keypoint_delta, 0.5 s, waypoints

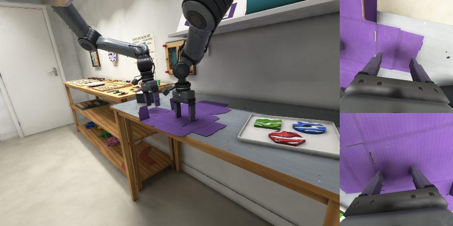R 43 268 744, 0 100 0, -65 0 76, 76. L -114 239 916, 9 99 -11, -64 14 76, 76. Base. Camera 1083, -3 31 95, 100 9 0

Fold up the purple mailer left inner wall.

R499508499501500499501500499 L481521514492497508493507507 B500499500
